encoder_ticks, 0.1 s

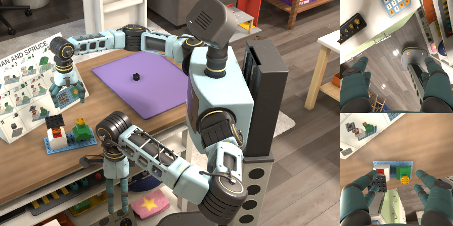R joints 80 43 -70 82 -98 100 22, 547 -240 172, 0 4 -100, -97 -25 -1, 77, tips 18 -45 131, 19 48 131, -19 48 131, -19 -47 131. L joints 151 77 -129 120 112 -102 131, 369 324 287, 0 0 -100, 0 -100 0, 112, tips 19 66 131, 19 -66 131, -19 -66 131, -19 66 131. Torso joints 639. Base. Camera 350 1160 1231, -11 -77 -63, -99 11 3
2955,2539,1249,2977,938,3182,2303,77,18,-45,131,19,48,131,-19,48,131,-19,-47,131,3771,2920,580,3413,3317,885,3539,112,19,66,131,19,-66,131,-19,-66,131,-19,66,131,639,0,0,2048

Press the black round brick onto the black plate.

2918,2736,1278,3146,985,3190,2274,55,18,-32,131,19,36,131,-19,36,131,-19,-34,131,3771,2920,580,3413,3316,885,3539,112,19,66,131,19,-66,131,-19,-66,131,-19,66,131,639,0,0,2048
